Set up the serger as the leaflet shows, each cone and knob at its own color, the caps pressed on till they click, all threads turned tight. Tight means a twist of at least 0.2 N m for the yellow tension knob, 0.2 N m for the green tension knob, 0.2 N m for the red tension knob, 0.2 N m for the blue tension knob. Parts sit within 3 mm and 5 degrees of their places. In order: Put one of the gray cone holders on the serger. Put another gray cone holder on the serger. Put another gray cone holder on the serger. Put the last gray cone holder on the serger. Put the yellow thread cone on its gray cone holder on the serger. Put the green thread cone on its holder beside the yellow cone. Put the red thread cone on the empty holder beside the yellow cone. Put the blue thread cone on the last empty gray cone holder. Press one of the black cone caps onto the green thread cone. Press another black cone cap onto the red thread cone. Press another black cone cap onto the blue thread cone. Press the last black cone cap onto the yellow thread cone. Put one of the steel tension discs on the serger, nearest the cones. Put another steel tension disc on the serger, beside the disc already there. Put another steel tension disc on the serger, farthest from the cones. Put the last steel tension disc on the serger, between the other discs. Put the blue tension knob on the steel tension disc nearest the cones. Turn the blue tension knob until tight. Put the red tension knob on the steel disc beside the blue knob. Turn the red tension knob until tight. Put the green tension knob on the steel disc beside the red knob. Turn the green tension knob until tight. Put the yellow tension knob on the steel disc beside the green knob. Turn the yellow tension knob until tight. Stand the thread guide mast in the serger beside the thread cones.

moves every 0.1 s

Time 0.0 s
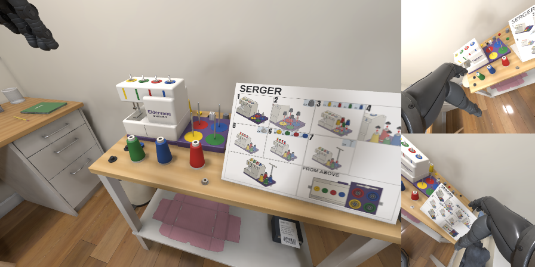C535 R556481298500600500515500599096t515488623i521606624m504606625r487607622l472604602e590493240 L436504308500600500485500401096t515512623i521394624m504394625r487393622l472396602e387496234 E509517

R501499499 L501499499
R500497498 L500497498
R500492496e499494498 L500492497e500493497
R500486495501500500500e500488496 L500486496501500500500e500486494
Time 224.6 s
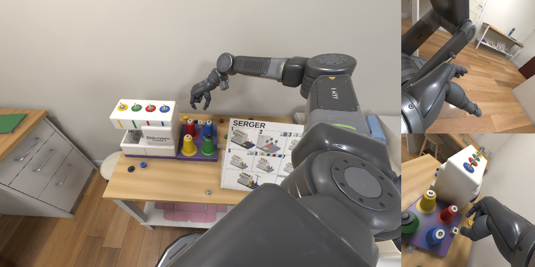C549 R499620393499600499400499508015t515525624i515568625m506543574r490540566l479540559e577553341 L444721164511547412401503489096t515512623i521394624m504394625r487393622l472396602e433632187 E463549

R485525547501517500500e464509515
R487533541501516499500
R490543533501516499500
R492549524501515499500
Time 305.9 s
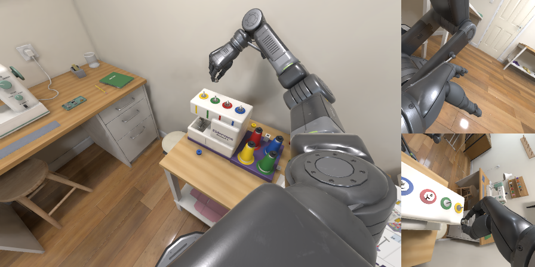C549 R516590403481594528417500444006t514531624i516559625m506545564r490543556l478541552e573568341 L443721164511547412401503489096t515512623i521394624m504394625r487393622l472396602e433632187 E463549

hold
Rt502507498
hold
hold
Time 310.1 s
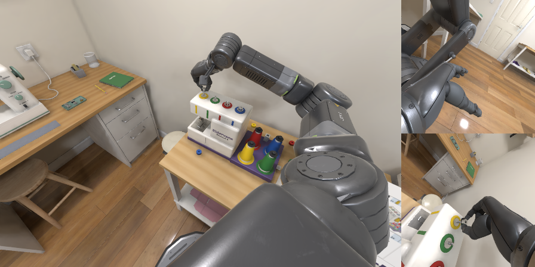C549 R503596394518594529418498558005t516532624i516559625m506545563r490543557l478541551e582571336 L444721164511547412401503489096t515512623i521394624m504394625r487393622l472396602e433632187 E463549

R499505500
R499507500
R499507500
R499508500
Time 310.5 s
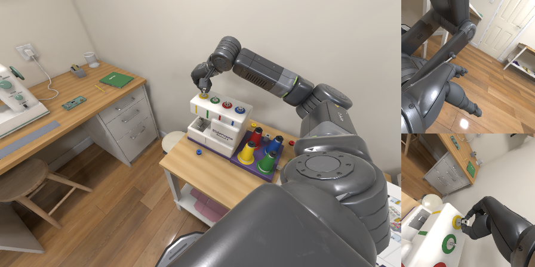C549 R503598394518594529418498557005t516532624i516559625m506545563r490543557l478541551e583571335 L444721164511547412401503489096t515512623i521394624m504394625r487393622l472396602e433632187 E463549

R499508500
R499508500
R499507500e502498499
R499506500t500506499i501493498
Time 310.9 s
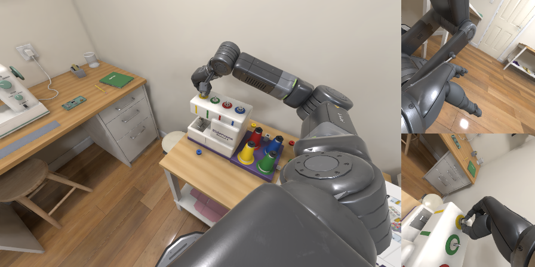C549 R503602394518594529418498557005t516532624i516559625m506545563r490543557l478541551e583572335 L444721164511547412401503489096t515512623i521394624m504394625r487393622l472396602e433632187 E463549

R498503500
hold
R499500500
R499500500
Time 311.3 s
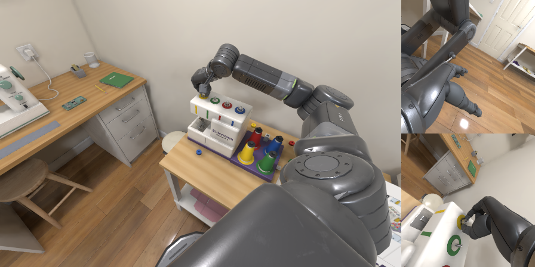C549 R503602395518594529418498558006t516531624i516559625m506545563r490543557l478541551e584572335 L444721164511547412401503489096t515512623i521394624m504394625r487393622l472396602e433632187 E463549

hold
R499500500500501500500t500503499i500497499
R499500500500502500500t500499500i500499500
Ri500501500
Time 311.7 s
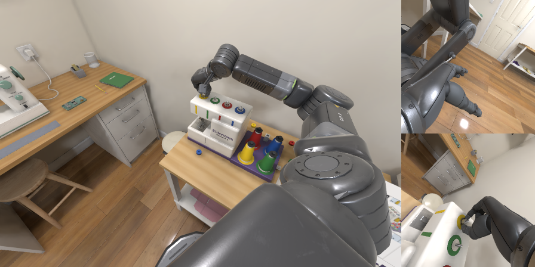C549 R503603395518594528419498559007t515530624i516560625m506545563r490543557l478541551e583572335 L444721164511547412401503489096t515512623i521394624m504394625r487393622l472396602e433632187 E463549

R499500500500499500500t500498500i500502500
R499500500500499500500t500498500i500502500
R499500501500501500500t500497500i499503500
R499494501t500495500i499507500m500500502r500499502l500500501
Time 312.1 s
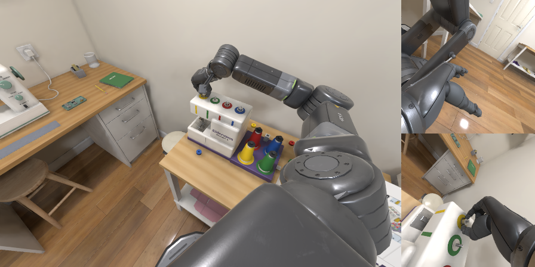C549 R503603395518594528419498559011t515527624i515562625m506545563r490543557l478541551e583572335 L444721164511547412401503489096t515512623i521394624m504394625r487393622l472396602e433632187 E463549

R499484500500500500500t500497500m500497504r500500504l501498505
R509477501500501500500i500505500m500499507r500499504
R527477504499506500500m500500504r500497504l500499502
R544485507499511500500m500500503r500498504l500500502
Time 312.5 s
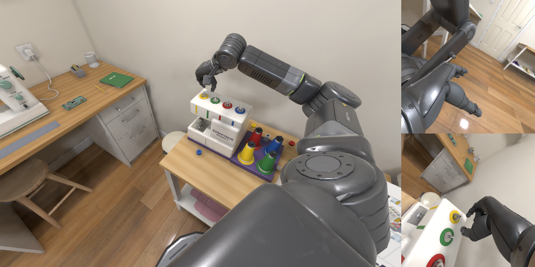C549 R510595396519594527422498563016t515525624i515569625m506543570r490540562l478539556e586569334 L444721164511547412401503489096t515512623i521394624m504394625r487393622l472396602e433632187 E463549

R554497507499514501500m500500502r500499504
R556506507499516501500m500500502
R556511508499517501500m500500502r500500502l501500502
R555513508499518501500m500500502
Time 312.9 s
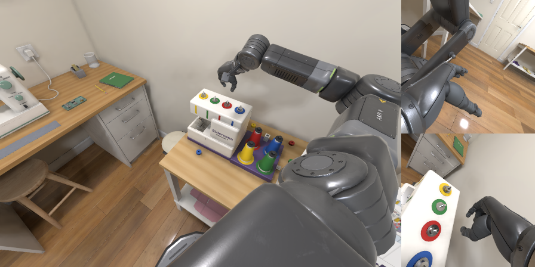C549 R532598398523595521438498578016t515525624i515569625m506543572r490540566l479539558e598559325 L443721164511547412401502489096t515512623i521394624m504394625r487393622l472396602e433632187 E463549

R555514508499519501500m500500502l500500502
R553514506499520501500m500501502l500500501
R553515504499521501500
R552515500499520501500
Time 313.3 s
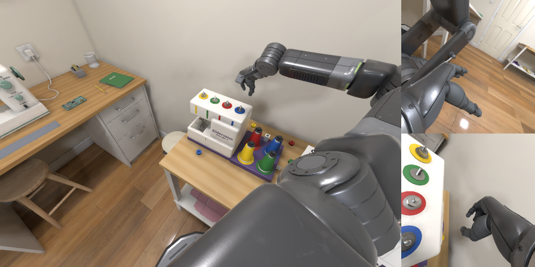C549 R554604400526596513461498592016t515525624i515569625m506544574r490540566l479539559e605547317 L443721164511547412401503489096t515512623i521394624m504394625r487393622l472396602e433632187 E463549

R551515496499520501500e509478483
R549514492499520501500e508480483
R547514489499521501500e507483484
R545514485499521501500
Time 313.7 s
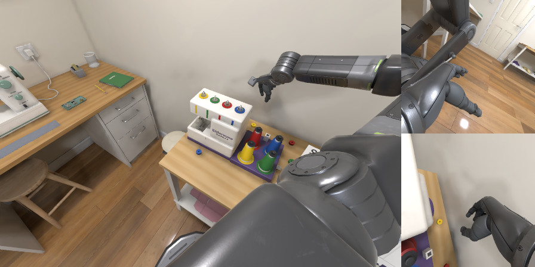C549 R574609396526596504488499599016t515525624i515569625m506544574r490540566l479539559e608538311 L443721164511547412401502489096t515512623i521394624m504394625r487393622l472396602e433632187 E463549

R544515482499521502500
R541514478500520502500
R540514475500520501500
R538513471500520501500
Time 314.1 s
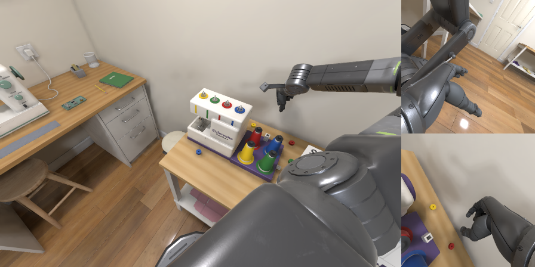C549 R590616387524597497516499599016t515525624i515569625m506544574r490540566l479539559e610532305 L443721164511547412401503489096t515512623i521394624m504394625r487393622l472396602e433632187 E463549

R537514468500520501500
R536514465500520502500
R534514462500520502500
R533515460500521501500
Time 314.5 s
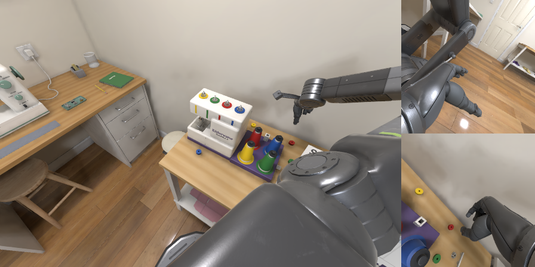C549 R605621372520598492542499591016t515525624i515569625m506544574r490540566l479539559e611526298 L443721164511547412401503489096t515512623i521394624m504394625r487393622l472396602e433632187 E463549

R533517459500520501500
R533521460500520501500
R532525460500519501500
R530530462500519501500
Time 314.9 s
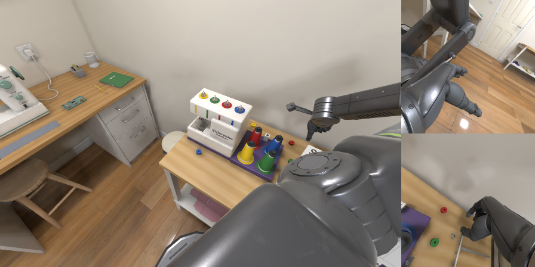C549 R618631356515598488564500577016t515525624i515569625m506544574r490540566l479539559e612524294 L443721165511547412401503489096t515512623i521394624m504394625r487393622l472396602e432632187 E463549

R528535465501518501500
R523542471501516501500
R517548479501515501500
R510546487500512500500
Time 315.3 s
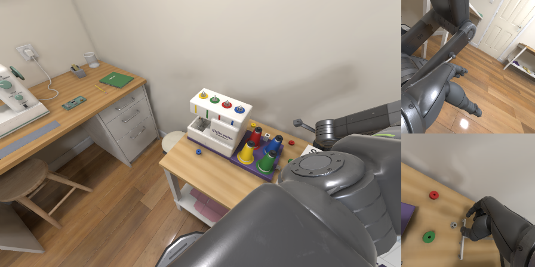C549 R626648346510599486580500560016t515525624i515569625m506544574r490540566l479539559e613531297 L443721165511547412401503489096t515512623i521394624m504394625r487393622l472396602e432632187 E463549

R504535494500507500500
R500521498
hold
hold
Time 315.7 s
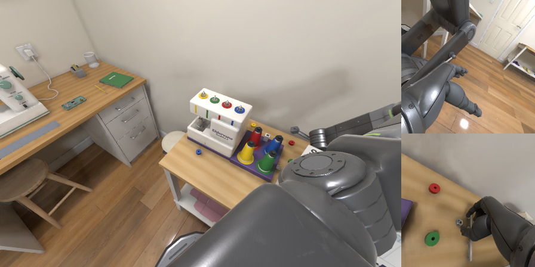C549 R627656344510599486582500557016t515525624i515569625m506544574r490540566l479539559e612538303 L443721165511547412401503489096t515512623i521394624m504394625r487393622l472396602e432632187 E463549

R499498500
hold
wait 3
R498507501500501499500
R497515501
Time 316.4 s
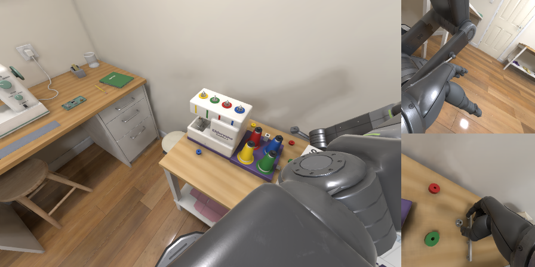C549 R627657344510598486582500557016t515525624i515569625m506544574r490540566l479539559e612539304 L443721165511547412401503489096t515512623i521394624m504394625r487393622l472396602e432632187 E463549

R497516501
R498510501
R499504500
hold
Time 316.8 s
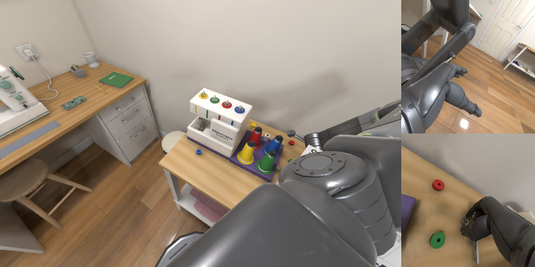C549 R627662345510598486582500557016t515525624i515569625m506544574r490540566l479539559e611543307 L443721165511547412401503489096t515512623i521394624m504394625r487393622l472396602e432632187 E463549

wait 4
Rt500499501
hold
Ri499500500
hold
hold
Rt500506500i501495500
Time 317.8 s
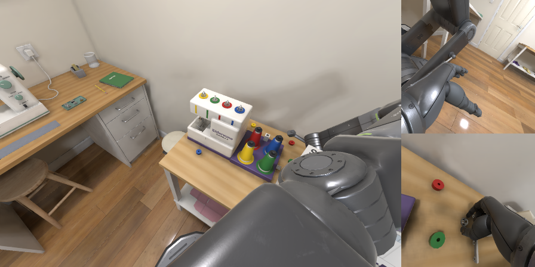C549 R627662345510598486582500557016t515525625i515569625m506544574r490540566l479539559e611543307 L443721165511547412401503489096t515512623i521394624m504394625r487393622l472396602e433632187 E463549

hold
Rt500506500i500495500
Rt500506499i500495500
Rt501503499i500499500
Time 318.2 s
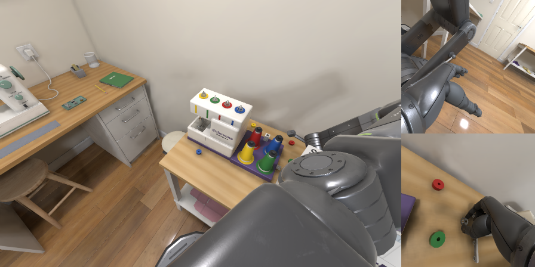C549 R627662345510598486582500557007t515531625i515563626m506544574r490540566l479539559e611543307 L443721165511547412401503489096t515512623i521394624m504394625r487393622l472396602e433632187 E463549

Rt501507498i501495498m500500499r500500499
Rt501513496i501489496m500500497r500500497l500500498
Rt502518494i503484494l501500497
R499494501t502517495m500500497r500500497
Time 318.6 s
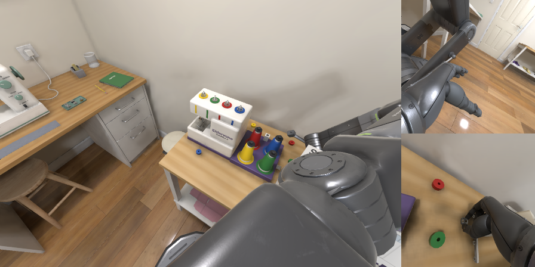C549 R627662345510598486582500557003t515534624i516560624m507544571r490540563l479539557e611543307 L443721165511547412401503489096t515512623i521394624m504394625r487393622l472396602e433632187 E463549

R499483501i502486495m500500497r500500497l501501497
R498467501500498500500t502515495m500500497r500500497
R496452501500495500500i502485495m500500497r500500497l500500498e508468468
R493442501500492500500m500500497r500500497l500500498
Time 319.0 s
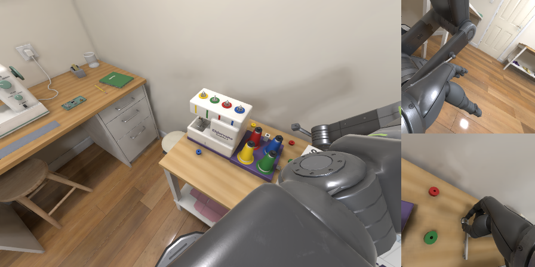C549 R626648345511598486580500560003t515535624i516561625m507544568r490540560l479540554e613535300 L443721164511547412401503489096t515512623i521394624m504394625r487393622l472396602e432632187 E463549

R490438503500490500500
R486440505500490500500m500500497r500501498l500501498
R481442507500489500500
R475443509500489500500m500500497l500501498
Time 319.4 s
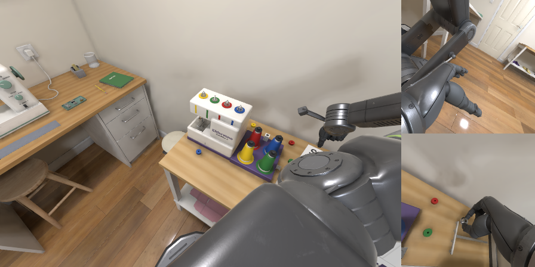C549 R621625347513598488571499571003t515535624i516561625m507544565r491540557l479541552e612520287 L443721165511547412401503489096t515512623i521394624m504394625r487393622l472396602e432632187 E463549

R471445510500488500500m500501498r499501499
R466450512500488500500
R461455514500487501500
R456460516499487501500r500502499l500501500
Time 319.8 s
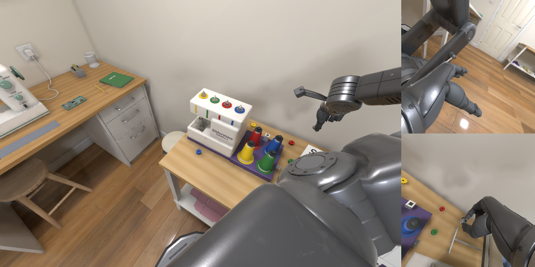C549 R607606352514598490558499582003t515535624i516561625m507545563r490541557l478541551e607508281 L443721165511547412401503489096t515512623i521394624m504394625r487393622l472396602e433632187 E463549

R452465518499487500500
R449470519500487500500
R446476520500486500500
R444481520500486501500
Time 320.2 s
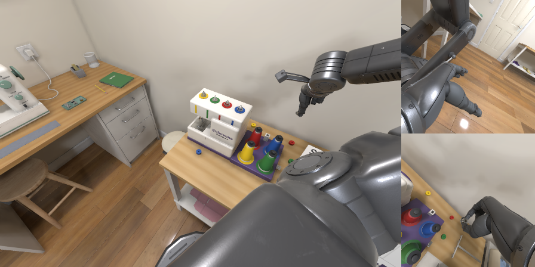C549 R588595359517598493542500591003t515535624i516561625m507545563r490543556l478542551e604504283 L443721165511547412401503489096t515512623i521394624m504394625r487393622l472396602e433632187 E463549

R443485521500486500500
R443488521500486500500
R442491521500487500500
R442493521500487501500
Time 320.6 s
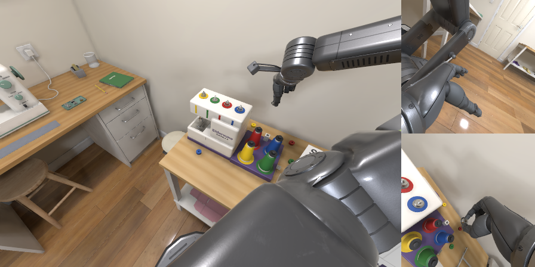C549 R566591368518598495524500597003t515535624i516561625m507545563r490543556l478542551e603507295 L443721165511547412401503489096t515512623i521394624m504394625r487393622l472396602e433632187 E463549

R442495521500487501500
R442495522501488501500
R441495522501488500500
R441496522500489500500e478516543
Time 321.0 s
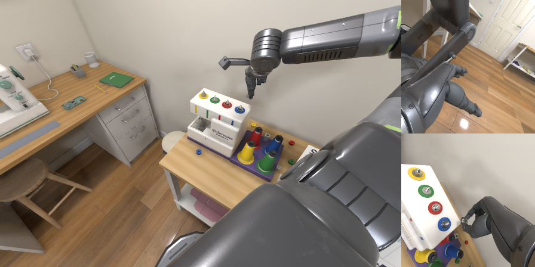C549 R544589376518598498508500600003t515535624i516561625m507545563r490543556l478542551e599516312 L443721165511547412401502489096t515512623i521394624m504394625r487393622l472396602e433632187 E463549

R443497521500490500500e467500538
R443500521501490501500e458487532
R442503521501490501500
R448508518500492501500
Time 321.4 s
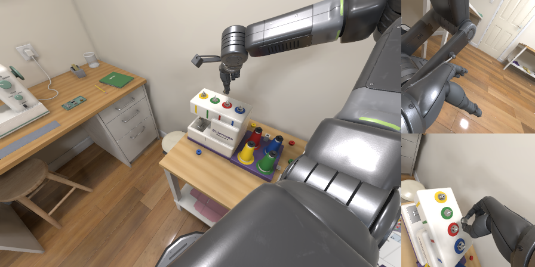C549 R523591384518598500495500600003t515535624i516561625m507545563r490543556l478542551e584514325 L444721164511547412401503489096t515512623i521394624m504394625r487393622l472396602e433632187 E463549

R464513512500495501500
R481514506501497501500
R493508502
hold
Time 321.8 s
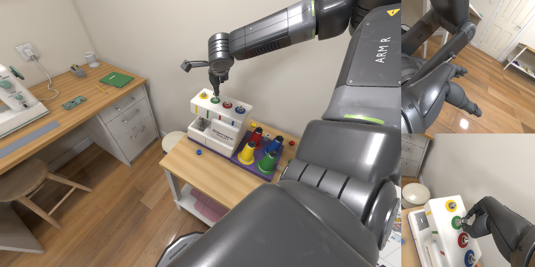C549 R516595386518598501492500600003t515535624i516561625m507545563r490543556l478542551e574513331 L444721164511547412401503489096t515512623i521394624m504394625r487393622l472396602e433632187 E463549

hold
R499499500
hold
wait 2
R499500500501500500500
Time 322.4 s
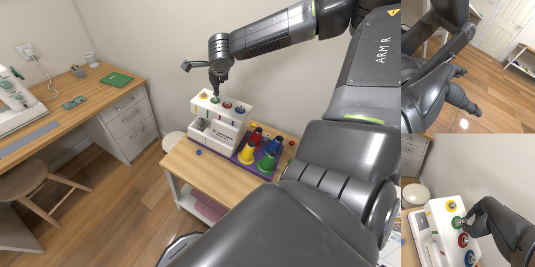C549 R516595386517598502492500600003t515535624i516561625m507545563r490543556l478542551e574513331 L444721164511547412401503489096t515512623i521394624m504394625r487393622l472396602e433632187 E463549

R499501501502500499500
R499502501t503515495
R499503501
R499504500
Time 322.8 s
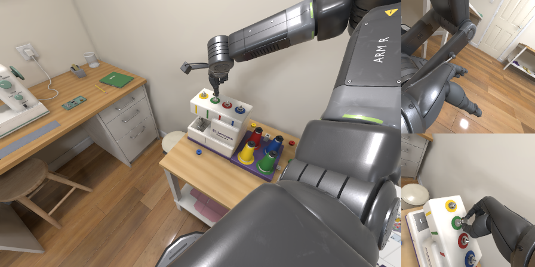C549 R516596387518598503492498600003t516534624i516561625m507545563r490543556l478542551e574513331 L444721164511547412401503489096t515512623i521394624m504394625r487393622l472396602e433632187 E463549

R499506500
R499507500
R499508500
R499508500
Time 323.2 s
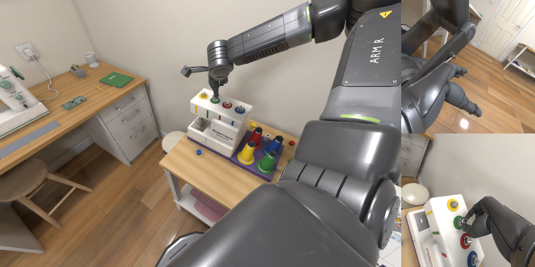C549 R516599387518598503492498600003t516534624i516560625m507545563r490543556l478542551e573514332 L444721164511547412401503489096t515512623i521394624m504394625r487393622l472396602e433632187 E463549

R499508500
R499507500
R499506500
R499504500
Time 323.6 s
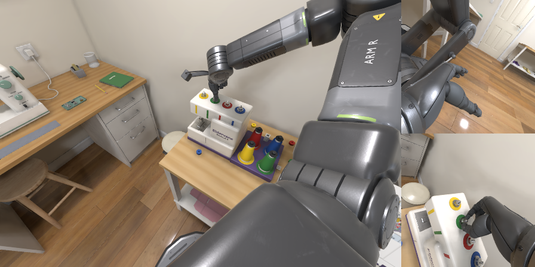C549 R516602387518598503492498600003t516534624i516560625m507545563r490543556l478542551e572515333 L444721164511547412401503489096t515512623i521394624m504394625r487393622l472396602e433632187 E463549

hold
hold
R499499500500501500500t501511496i501489496
R499499500500502500500t500504499i500496499
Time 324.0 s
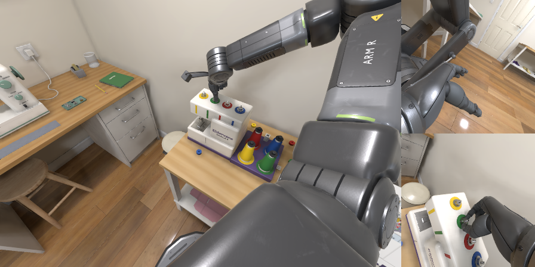C549 R516602386518598503493498600004t516534624i516561625m507545563r490543556l478542551e572515333 L444721164511547412401503489096t515512623i521394624m504394625r487393622l472396602e433632187 E463549

R499499500500501500500t500499500i500501500
R498499500500499500500t500499500i500501500
R499500500500499500500t500498500i500502500
R499498500500501500500t500498500i500502500
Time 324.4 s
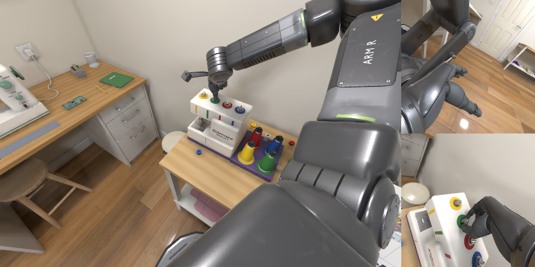C549 R516602386518598503493498600007t516532624i515563625m507545563r490543556l478542551e572515333 L444721164511547412401503489096t515512623i521394624m504394625r487393622l472396602e433632187 E463549

R499490500500500500500t500494500i500505500m500500502r500499501l500499501
R498478501t500494500m500501504r500499502l500500503
R499462500m500498507r500498506l500499504
R499452500500499500500i500502500m499498508r500499504l501498506
